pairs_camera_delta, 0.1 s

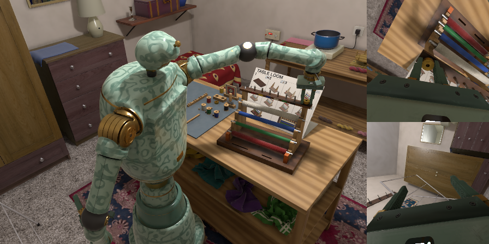R -463 357 1281, -54 -73 42, 16 40 90, 110. L 582 -100 1321, 8 82 56, -95 -11 28, 27. Base. Camera 1767, -7 -83 -56

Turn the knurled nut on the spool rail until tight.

R: position x=+0 y=+0 z=+0 | L: position x=+0 y=+0 z=+0 rotation rx=+1.9 ry=+22.3 rz=+15.2 grip=-27
